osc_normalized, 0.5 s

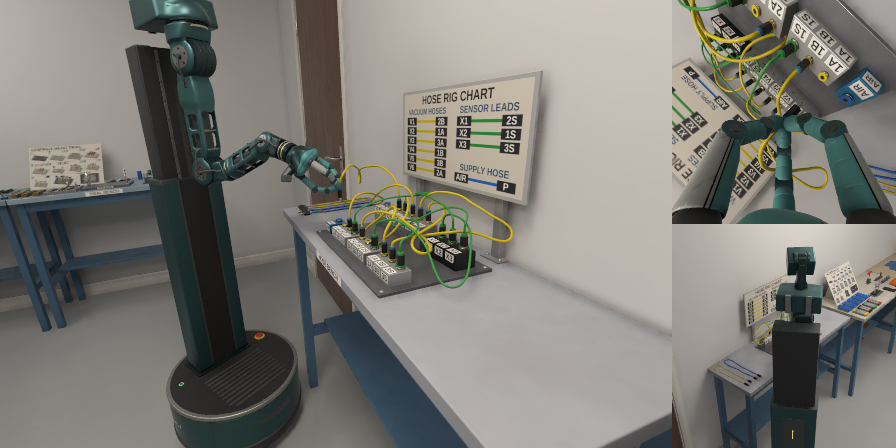R 515 130 1042, 65 44 -62, -73 57 -37, 3, tips 0 -10 151, 8 5 149, -9 5 152. Base. Camera 1156 -603 1230, -63 71 -30, 76 65 -6

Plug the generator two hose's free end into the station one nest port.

[0.050, 0.029, -0.299, 0.000, 0.000, 0.000, 1.00, 0.000, 0.000, 0.000, 0.000, 0.000, 0.000, 0.000, 0.000, 0.000, 0.000, 0.000, 0.000]
